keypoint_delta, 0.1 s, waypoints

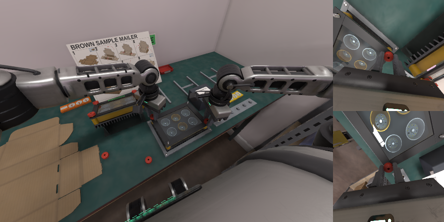R 176 390 275, 0 100 0, -18 0 98, 24. L -61 390 301, 0 100 0, -84 0 54, 24. Base. Head -23 50. Camera 462, 0 77 64, 100 0 0

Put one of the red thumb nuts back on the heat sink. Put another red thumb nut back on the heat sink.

R499501500514500492486500508 L500500500484500495516500505 B500500500 E503500
